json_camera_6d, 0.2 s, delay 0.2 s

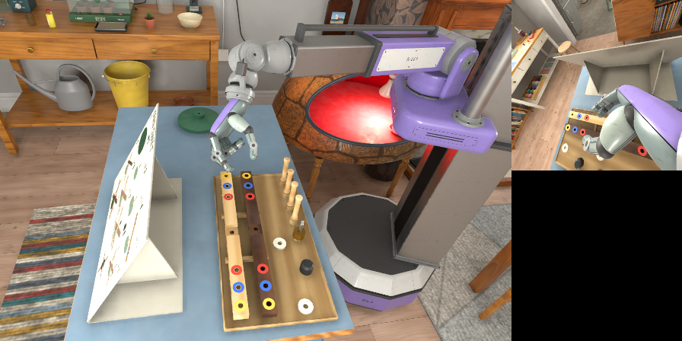R -35 -22 736, 43 89 -14, -88 45 16, 45, tips 15 17 122, 24 77 123, 6 76 123, -9 32 78, -18 32 70. Camera 730, 8 -74 -67
{"arm": {"position": [-0.035, -0.022, 0.736], "rotation": [-0.200, -0.052, -0.978, -0.880, 0.448, 0.156], "gripper": 0.045, "thumb": [0.015, 0.017, 0.122], "index": [0.024, 0.077, 0.123], "middle": [0.006, 0.076, 0.123], "ring": [-0.009, 0.032, 0.078], "little": [-0.018, 0.032, 0.070]}}

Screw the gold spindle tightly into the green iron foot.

{"arm": {"position": [0.007, 0.015, 0.753], "rotation": [0.101, 0.065, -0.993, -0.910, 0.410, -0.066], "gripper": 0.043, "thumb": [0.014, 0.018, 0.122], "index": [0.024, 0.076, 0.123], "middle": [0.006, 0.076, 0.123], "ring": [-0.009, 0.031, 0.078], "little": [-0.018, 0.033, 0.071]}}
